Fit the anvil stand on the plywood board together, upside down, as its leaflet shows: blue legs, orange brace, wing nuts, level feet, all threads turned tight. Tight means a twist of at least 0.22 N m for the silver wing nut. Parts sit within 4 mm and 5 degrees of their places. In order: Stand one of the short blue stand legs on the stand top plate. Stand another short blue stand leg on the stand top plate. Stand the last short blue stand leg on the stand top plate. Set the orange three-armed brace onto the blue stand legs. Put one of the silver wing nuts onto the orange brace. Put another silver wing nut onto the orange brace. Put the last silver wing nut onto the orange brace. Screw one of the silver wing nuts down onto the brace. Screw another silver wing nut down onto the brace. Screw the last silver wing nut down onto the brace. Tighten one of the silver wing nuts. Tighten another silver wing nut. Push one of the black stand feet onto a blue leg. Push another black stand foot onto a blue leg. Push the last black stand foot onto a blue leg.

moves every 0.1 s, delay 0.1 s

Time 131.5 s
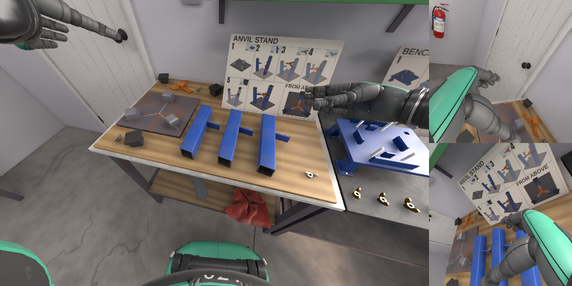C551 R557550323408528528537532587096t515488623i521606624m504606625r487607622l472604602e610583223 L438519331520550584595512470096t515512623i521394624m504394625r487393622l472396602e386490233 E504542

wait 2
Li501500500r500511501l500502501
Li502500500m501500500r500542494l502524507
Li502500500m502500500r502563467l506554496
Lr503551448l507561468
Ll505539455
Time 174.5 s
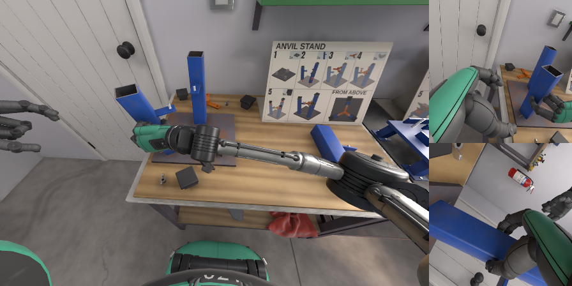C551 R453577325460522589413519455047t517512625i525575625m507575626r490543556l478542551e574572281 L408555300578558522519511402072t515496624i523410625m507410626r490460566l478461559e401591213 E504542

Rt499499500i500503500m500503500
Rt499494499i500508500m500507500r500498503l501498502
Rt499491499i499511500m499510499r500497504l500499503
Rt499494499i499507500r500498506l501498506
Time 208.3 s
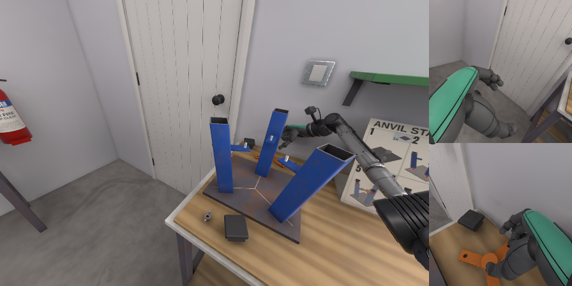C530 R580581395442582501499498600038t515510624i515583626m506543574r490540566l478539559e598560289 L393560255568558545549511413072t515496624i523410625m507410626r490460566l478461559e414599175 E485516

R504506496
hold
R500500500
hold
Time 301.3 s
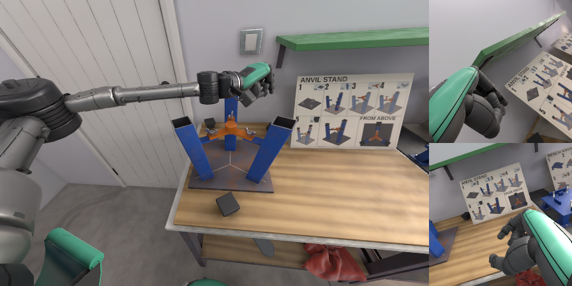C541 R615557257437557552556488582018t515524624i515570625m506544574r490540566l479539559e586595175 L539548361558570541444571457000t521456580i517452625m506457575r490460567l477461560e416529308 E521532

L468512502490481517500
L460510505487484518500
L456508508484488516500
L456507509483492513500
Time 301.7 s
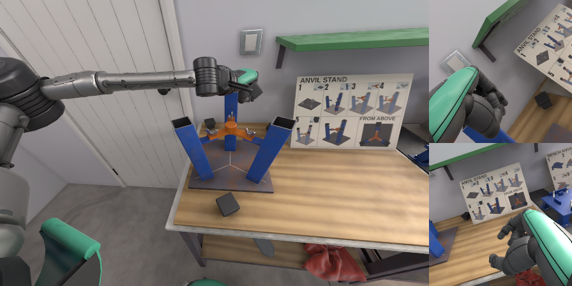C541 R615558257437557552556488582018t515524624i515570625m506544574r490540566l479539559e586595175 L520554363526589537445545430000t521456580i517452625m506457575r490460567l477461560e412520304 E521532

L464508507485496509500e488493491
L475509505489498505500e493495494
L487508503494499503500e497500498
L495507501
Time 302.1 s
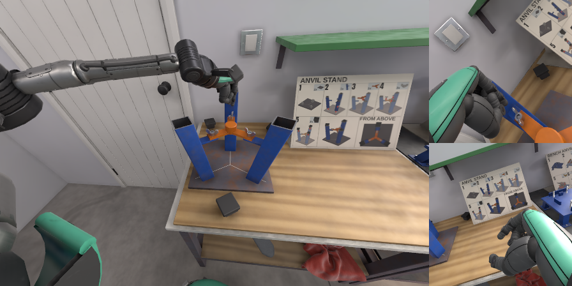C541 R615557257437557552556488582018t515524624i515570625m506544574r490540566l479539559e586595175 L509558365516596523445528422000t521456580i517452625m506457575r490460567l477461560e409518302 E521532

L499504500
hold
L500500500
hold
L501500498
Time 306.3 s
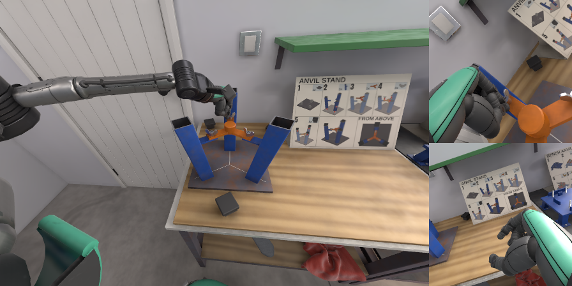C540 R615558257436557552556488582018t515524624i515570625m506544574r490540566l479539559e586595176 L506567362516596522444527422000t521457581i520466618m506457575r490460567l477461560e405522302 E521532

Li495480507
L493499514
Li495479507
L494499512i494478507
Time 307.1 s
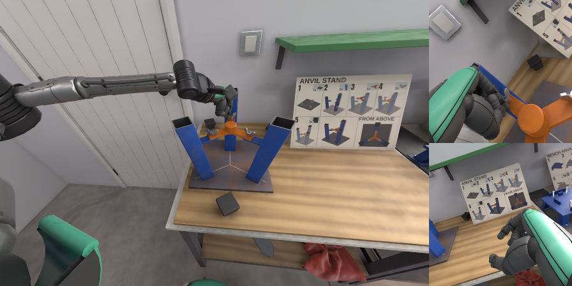C540 R615558257437557552556488582018t515524624i515570625m506544574r490540566l479539559e586595176 L506566361516596522445527421000t521458581i519462621m506457575r490460567l477461560e405522301 E521532

L508477491500503500500i494476505e503487498
L514477481499507500500i497488502
L519479469500510500500i501506499
L521486461500512500500i501510498
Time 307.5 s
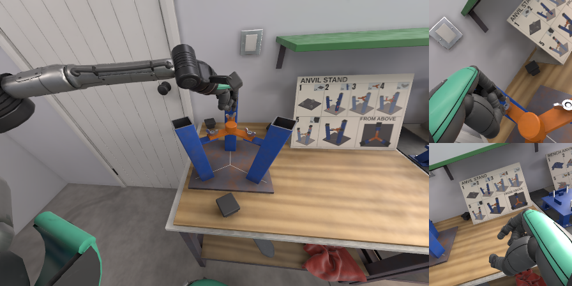C541 R615558257437557552556488582018t515524624i515570625m506544574r490540566l479539559e586595175 L511558354517596520439527425000t521456580i515441627m506457575r490460567l477461560e406517300 E521532

L521495459500513500500i501509498
L517504466501511500500
L512510475500507500500
L506510486500504500500
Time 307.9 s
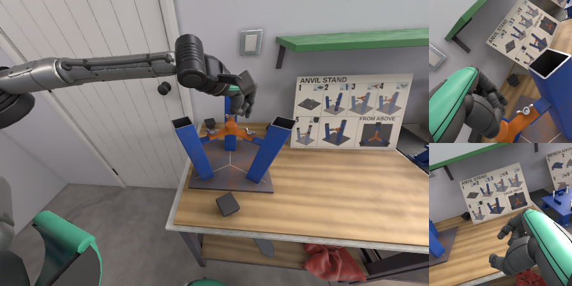C541 R615558257437557552556488582018t515524624i515570625m506544574r490540566l479539559e586595175 L519556338520596519428528436000t521456580i517452625m506457575r490460567l477461560e408517301 E521532

L502508495
L500504499
hold
L500500500
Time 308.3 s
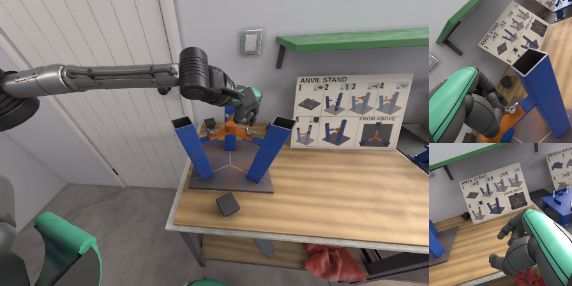C541 R615558257437557552556488582018t515524624i515570625m506544574r490540566l479539559e586595175 L521559336521596518426528438000t521456580i517452625m506457575r490460567l477461560e408518301 E521532

hold
L501500501
L505502504
L509505507e510497505
L507510506e508498504
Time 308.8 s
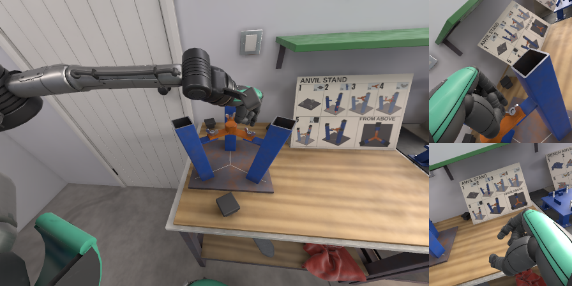C541 R615558257437557552556488582018t515524624i515570625m506544574r490540566l479539559e586595175 L523560337521596518426527438000t521456580i517452625m506457575r490460567l477461560e410517302 E521532

L502513503
L500513500
L499511499
L501506495
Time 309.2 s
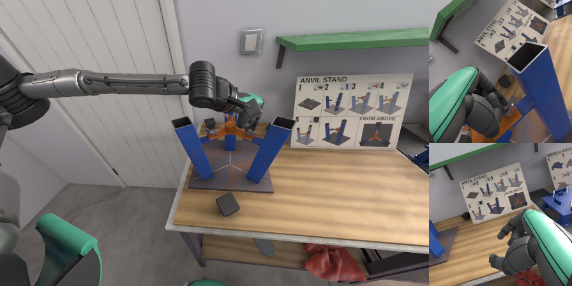C541 R615558257437557552556488582018t515524624i515570625m506544574r490540566l479539559e586595175 L523566338521596518426527438000t521456580i517452625m506457575r490460567l477461560e411519303 E521532

L502502492
L502499490
L500499490
L498500491
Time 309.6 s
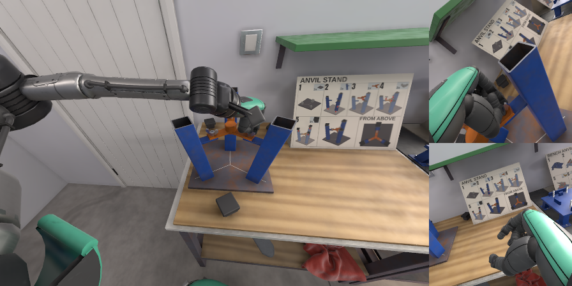C541 R615558257437557552556488582018t515524624i515570625m506544574r490540566l479539559e586595175 L524566334521596518426528438000t521456580i517451625m506457575r490460567l477461560e411519303 E521532

L496500492i500502500
L497500494i500502499
Li501504499
Li501506498
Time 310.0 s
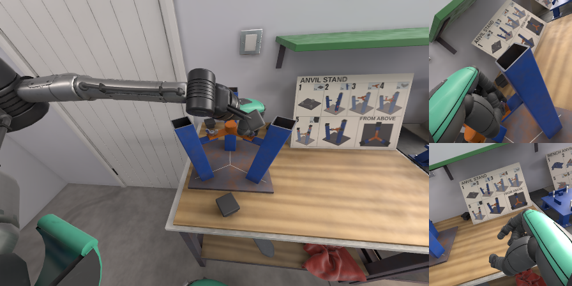C541 R615558257437557552556488582018t515524624i515570625m506544574r490540566l479539559e586595175 L523566332521596518427528438000t521456580i516446626m506457575r490460567l477461560e410519302 E521532

Li501507498
L498500497i501509497
L497500497i502510497
L496500496i502512496
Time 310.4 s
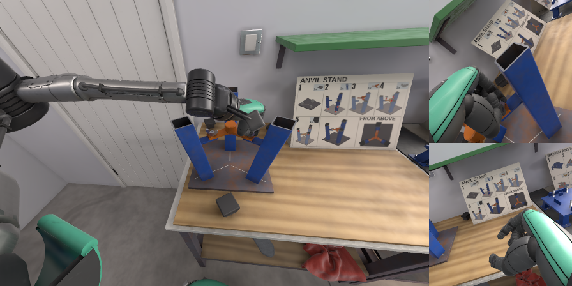C541 R615558257437557552556488582018t515524624i515570625m506544574r490540566l479539559e586595175 L523566332521596518427528438000t521456580i516445627m506457575r490460567l477461560e410519303 E521532

L494500495i502513496
L493500495i502514495
Li503517495
Li503519494
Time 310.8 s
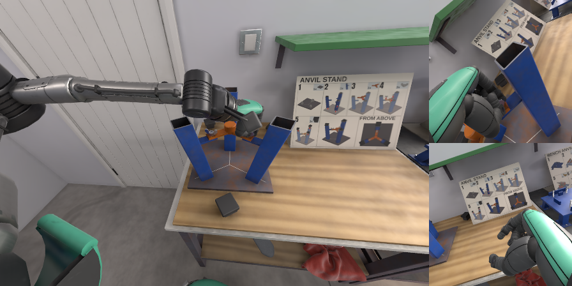C541 R615558257436557552556488582018t515524624i515570625m506544574r490540566l479539559e586595175 L521566331521596518426528438000t521456580i516442627m506457575r490460567l477461560e408520302 E521532

Li503520493
Li503522493
L495500497i504522492
L491500494i504523492
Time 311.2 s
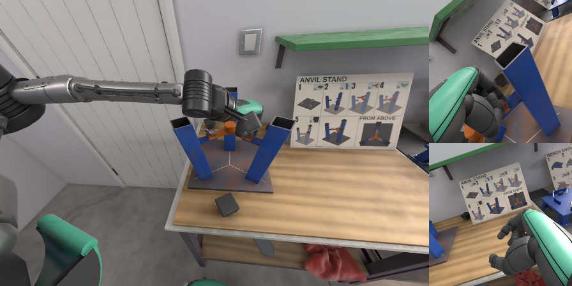C541 R615558257436557552556488582018t515524624i515570625m506544574r490540566l479539559e586595175 L521566331521596518426528438000t521456580i516443627m506457575r490460567l477461560e408520302 E521532

L488500492i504524491
L489500493i504526490
Li503528489
Li502526491
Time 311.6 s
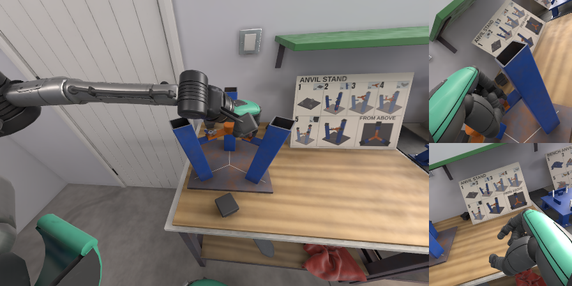C541 R615558256436557552556489582018t515524624i515570625m506544574r490540566l479539559e585595175 L520566330521596518426528438000t521456580i518440628m506457575r490460567l477461560e406520300 E521532

Li504531488
Li506532487
L494500497i507533487
L497500498
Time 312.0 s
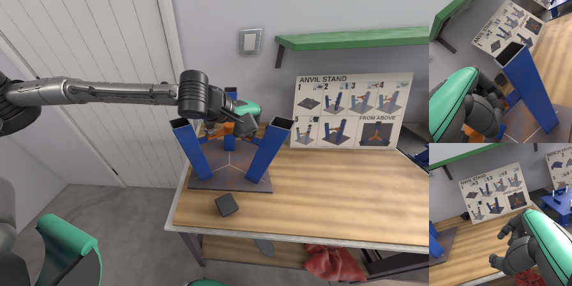C541 R615558257436557552556489582018t515524624i515570625m506544574r490540566l479539559e585595175 L520566330521596518426528438000t521456580i515441627m506457575r490460567l477461560e406520300 E521532

L500498499i506532487
L503495501i506530487
L503489502499499500500e505491501
L500482505499498499500i505524488
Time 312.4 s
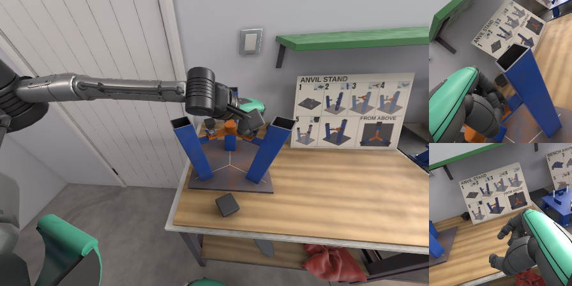C541 R615558256436557552556488582018t515524624i515570625m506544574r490540566l479539559e586595175 L523566332520596518426527438000t521456580i517453624m506457575r490460567l477461560e409519302 E521532

L492477512498494500500
L482477521496490500500i504517491
L476482533494486500500i499497501
L473487541493483500500i498491504
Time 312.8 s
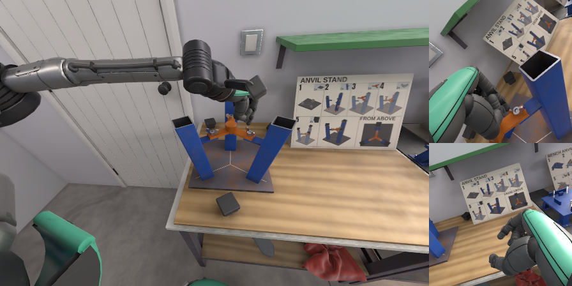C541 R615557257437557552556488582018t515524624i515570625m506544574r490540566l479539559e587595176 L519557340519597515434524429000t521458581i519463620m506457575r490460567l477461560e410516302 E521532

L471490544492482500500i499492503e495497496
L469493543491482498500i499493502e497498497
L469497543490482496500i500498501e498501499
L469502545490482494500
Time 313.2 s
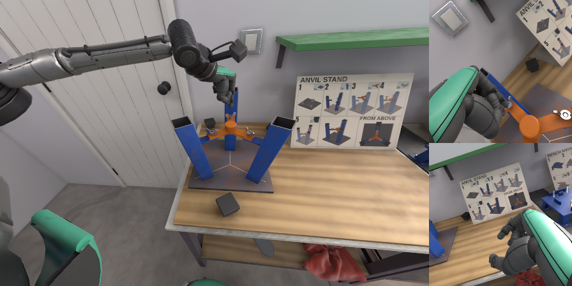C541 R615557257437557552556488582018t515524624i515570625m506544574r490540566l479539559e586595175 L504554360519598506459513410000t521457581i518455624m506457575r490460567l477461560e407516300 E521532

L472507546492483492500i500498501
L476513546493484491500i499498501
L480519545494486489500
L483524545496487488500
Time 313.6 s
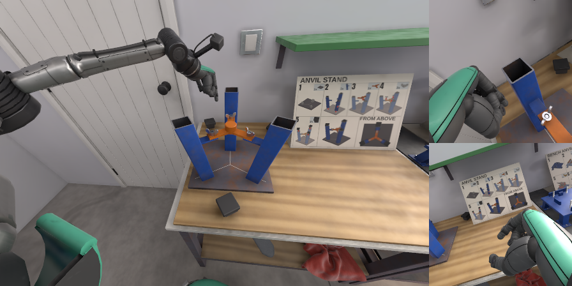C541 R615558257437557552556488582018t515524624i515570625m506544574r490540566l479539559e586595175 L494559379532595500483506402000t521456580i517453624m506457575r490460567l477461560e408521302 E521532

L485529543497487487500
L487532541498488485500e506515507
L488536539499489484500e506516506
L488538536500489484500
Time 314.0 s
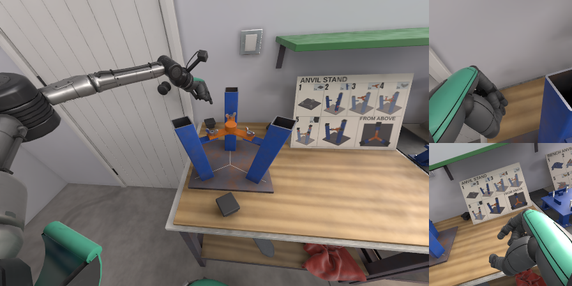C541 R615557257437557552556488582018t515524624i515570625m506544574r490540566l479539559e586595175 L488570395548587502499503400000t521456580i517452624m506457575r490460567l477461560e410526304 E521532

L486541533501489484500
L485541531501489484500
L485538526501490484500
L485534521501491486500
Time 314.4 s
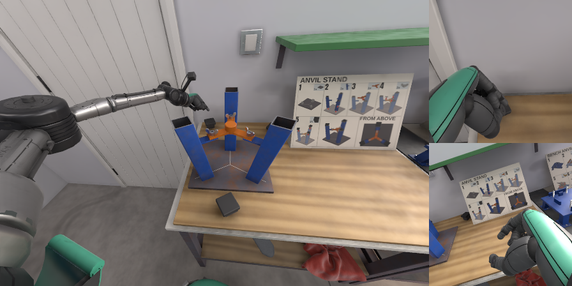C541 R615557257437557552556488582018t515524624i515570625m506544574r490540566l479539559e586595175 L483587410566574511515501401000t521456580i517452624m506457575r490460567l477461560e413536307 E521532

L488526515502493490500
L493516509501495494500
L497507504501497497500
L499502501
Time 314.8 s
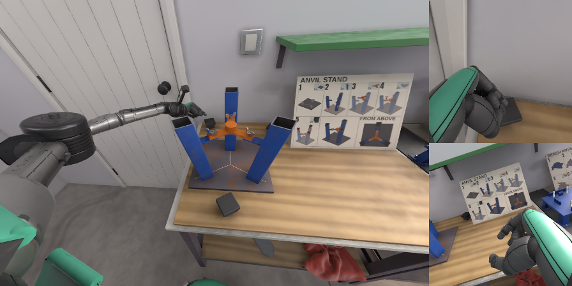C541 R615557257437557552556488582018t515524624i515570625m506544574r490540566l479539559e586595175 L478596416574565518525499403000t521456580i517452624m506457575r490460567l477461560e415545308 E521532

hold
hold
Li500499500
Lt500499507i499491502
Lt498507528i498477504
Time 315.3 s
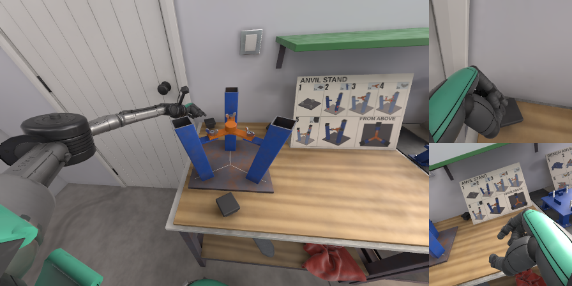C541 R615557257437557552556488582018t515524624i515570625m506544574r490540566l479539559e586595175 L478597416574564519525500403000t521456580i517452624m506457575r490460567l477461560e415546308 E521532

Lt496531542i498457502l501500500
Lt495554533i498458499
Lt496548515i500465495l501500500
Lt498525502i500483497
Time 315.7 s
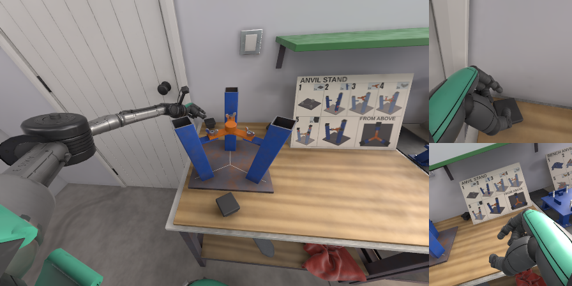C541 R615557257437557552556488582018t515524624i515570625m506544574r490540566l479539559e586595175 L478596416574564519525500403048t516494625i515407627m506457575r490460567l478461560e415546308 E521532

Lt500509499i501492498
Lt500504499
Lt500501500i500502501
Lt500499500
hold
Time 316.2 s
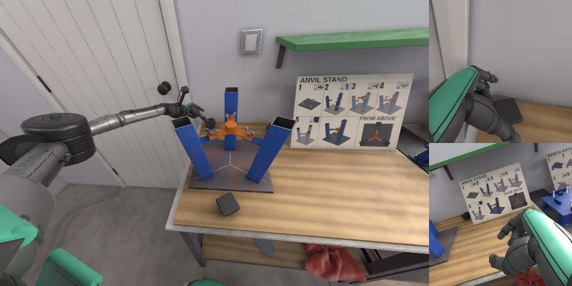C541 R615557257437557552556488582018t515524624i515570625m506544574r490540566l479539559e586595175 L478596416574564519525500403070t515511623i515396624m506457575r490460567l478461560e415546308 E521532

hold
hold
L502504500t500497501i500503501
L504509500t500494501i500505501
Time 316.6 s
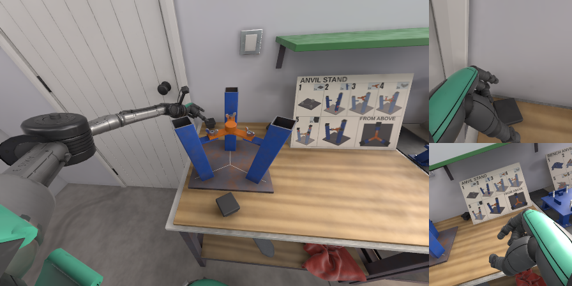C541 R615557257437557552556488582018t515524624i515570625m506544574r490540566l479539559e586595175 L478597416574564519525500403067t516509624i515397625m506457575r490460567l478461560e416546308 E521532

L507515501t500493502i500505502m500500499r500500499
L508518502t500484503i500514503m501500497r500500497l501500498
L509518502t499497500i500503500m501500500r500500499l501500500
L508515502t499498499i500504499m500500501r500500501
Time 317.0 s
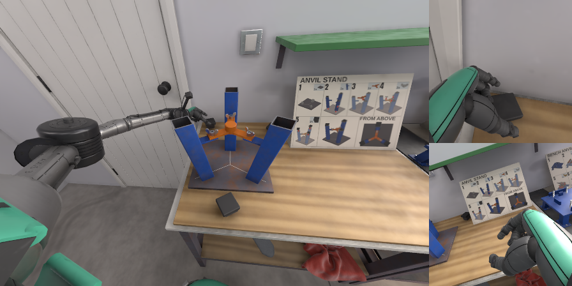C541 R615557257437557552556488582018t515524624i515570625m506544574r490540566l479539559e586595175 L481603416574564519525500403051t516498626i515407627m506457573r490460565l479461559e419549309 E521532

L506511502500499500500t500499498i500501498l500500501
L504506501t500501499
Lt500498499i500499499
Lt500498500i500501500
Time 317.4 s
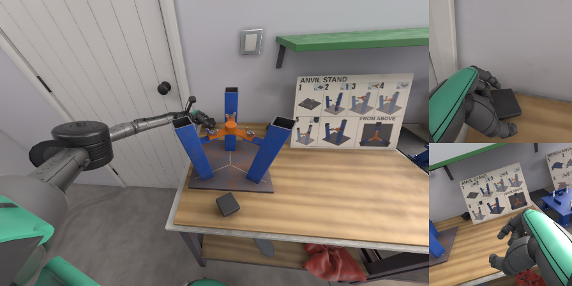C541 R615557257437557552556488582018t515524624i515570625m506544574r490540566l479539559e586595175 L484607417574564520526500403050t515498625i515409626m506457575r490460566l479461560e422552310 E521532

Lt500486500i500512500m500500498r500499498l500500498
Lt501476499i501524499m500500497r500500497l501500497
L500500500t502466494i503533494m500500497r500500497
Lt503463490i504535490m500500497r500500497l501499497
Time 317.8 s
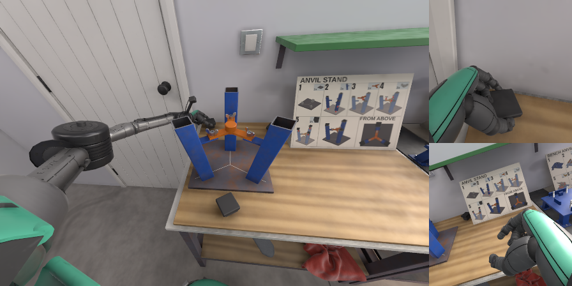C541 R615557257437557552556488582018t515524624i515570625m506544574r490540566l479539559e586595175 L484607417574564520526500403032t515486625i515421626m506457572r490460564l479461557e422552310 E521532

Lm500500497r500500497
L500499500t503460487i504539487m500500497r500500497l500500498
L500495500t503461488m500500497r500500497l500500498
L500489500t503464490i501535489m500500497l500500498
